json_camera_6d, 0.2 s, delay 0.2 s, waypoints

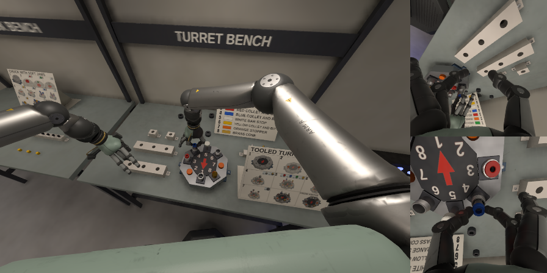R -58 44 764, -3 64 77, -98 -15 9, 17, tips 0 -18 144, 23 79 145, 0 17 146, -23 80 144. L -362 81 655, 28 48 83, -55 -63 55, 36, tips 0 27 145, 23 -102 129, 0 -26 146, -23 -103 129. Base. Head -5 50. Camera 754, 0 -64 -77
{"right": {"position": [-0.058, 0.044, 0.764], "rotation": [-0.174, 0.754, -0.634, -0.984, -0.151, 0.091], "gripper": 0.017, "thumb": [0.000, -0.018, 0.144], "index": [0.023, 0.079, 0.145], "middle": [0.000, 0.017, 0.146], "ring": [-0.023, 0.080, 0.144]}, "left": {"position": [-0.362, 0.081, 0.655], "rotation": [-0.786, 0.612, -0.087, -0.552, -0.631, 0.545], "gripper": 0.036, "thumb": [0.000, 0.027, 0.145], "index": [0.023, -0.102, 0.129], "middle": [0.000, -0.026, 0.146], "ring": [-0.023, -0.103, 0.129]}, "base": [0.000, 0.000, 0.000], "head": [-0.086, 0.872]}

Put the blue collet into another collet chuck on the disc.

{"right": {"position": [-0.058, 0.050, 0.772], "rotation": [-0.175, 0.753, -0.634, -0.984, -0.148, 0.096], "gripper": 0.004, "thumb": [0.000, 0.010, 0.129], "index": [0.023, 0.079, 0.145], "middle": [0.000, -0.024, 0.120], "ring": [-0.023, 0.080, 0.145]}, "left": {"position": [-0.362, 0.081, 0.655], "rotation": [-0.782, 0.616, -0.091, -0.559, -0.629, 0.540], "gripper": 0.036, "thumb": [0.000, 0.028, 0.145], "index": [0.023, -0.102, 0.129], "middle": [0.000, -0.026, 0.146], "ring": [-0.023, -0.103, 0.129]}, "base": [0.000, 0.000, 0.001], "head": [-0.084, 0.872]}
